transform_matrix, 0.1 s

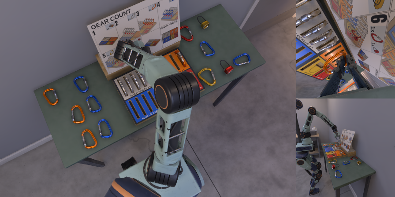R 510 -204 150, 19 -49 -85, 94 -15 29, 8. Base. Camera 30 56 1143, 28 -15 -95, -47 -88 0
matrix: 0.274 0.943 0.188 0.510 0.860 -0.153 -0.487 -0.204 -0.431 0.295 -0.853 0.150; gripper: 0.008
base: 0.000 0.000 0.000

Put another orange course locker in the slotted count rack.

matrix: 0.301 0.933 0.196 0.512 0.710 -0.082 -0.699 -0.264 -0.637 0.350 -0.687 0.142; gripper: 0.000
